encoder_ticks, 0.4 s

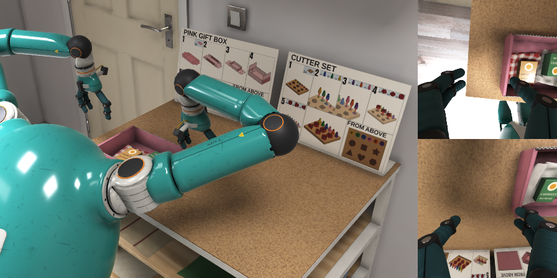R joints 134 83 -75 133 104 -89 -6, 416 -183 154, 23 -1 -97, 6 100 1, 97, tips 0 -58 146, 12 57 147, -12 56 147. L joints 149 92 -99 129 -72 83 -29, 424 237 147, 14 -1 -99, -5 -100 0, 79, tips 0 49 145, 12 -47 146, -12 -47 146. Torso joints 345. Base. Camera -532 -822 897, 71 46 -53, 54 -84 0
3569,2996,1190,3565,3228,1035,1975,97,0,-58,146,12,57,147,-12,56,147,3745,3095,919,3510,1234,2997,1721,79,0,49,145,12,-47,146,-12,-47,146,345,0,0,2048

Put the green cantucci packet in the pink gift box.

3568,3023,1190,3570,3231,1033,1953,100,0,-59,146,12,58,147,-12,58,147,3747,3095,920,3510,1235,2999,1721,79,0,49,145,12,-48,146,-12,-48,146,344,0,0,2048
